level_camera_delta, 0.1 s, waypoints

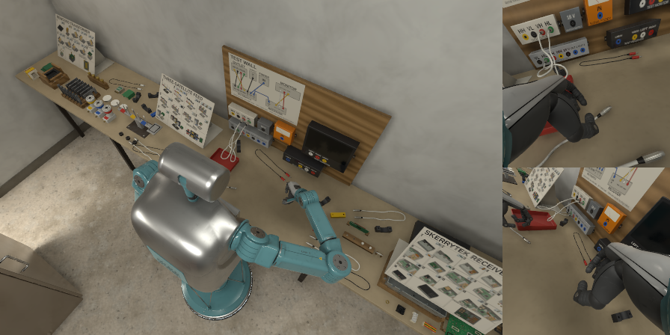R 176 1238 624, -26 96 1, 3 0 100, 11, tips 18 29 107, 17 66 108, 7 43 74. L -131 1369 768, 42 89 -18, -39 0 -92, 10, tips 17 -29 106, 18 -65 108, 6 -43 74. Base. Camera 1418, 0 84 54, 100 -1 0

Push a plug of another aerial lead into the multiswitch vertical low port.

R500500500500501500500t500500500i500500500m500501500 L500502500500500500499t500500500i501500500m500500500 B500500500
